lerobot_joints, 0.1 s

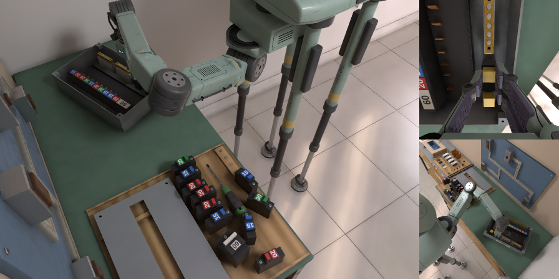R joints -23 108 76 122 67 92 -30, 514 -258 79, 0 0 -100, -94 -33 0, 20. Torso joints 560. Base. Camera 791 680 923, -32 -51 -80, -84 54 -1
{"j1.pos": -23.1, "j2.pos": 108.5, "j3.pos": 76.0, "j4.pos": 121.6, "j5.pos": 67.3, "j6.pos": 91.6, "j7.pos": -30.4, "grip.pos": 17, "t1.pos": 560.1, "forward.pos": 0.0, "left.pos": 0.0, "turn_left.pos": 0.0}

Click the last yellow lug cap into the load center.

{"j1.pos": -23.1, "j2.pos": 108.7, "j3.pos": 75.8, "j4.pos": 121.4, "j5.pos": 66.9, "j6.pos": 91.9, "j7.pos": -30.4, "grip.pos": 9, "t1.pos": 560.3, "forward.pos": 0.0, "left.pos": 0.0, "turn_left.pos": 0.0}
